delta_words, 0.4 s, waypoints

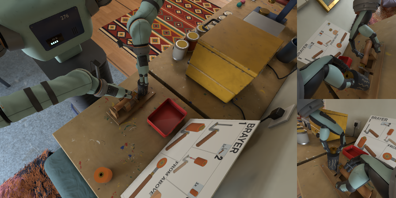R -85 545 338, 14 84 52, 92 9 -39, 40, tips 13 13 104, 18 65 105, 4 65 105. L -9 524 383, -1 100 1, -27 -1 96, 19, tips 12 -24 104, 18 -55 105, 3 -57 105. Base. Camera 644, 3 88 48, 100 -4 0

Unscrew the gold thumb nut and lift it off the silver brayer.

R right 0 cw 1 open 1t500500500i500500500m500500500 L right 2 near 2 ccw 50 close 15t501489497i499506499m501506498 B500500500
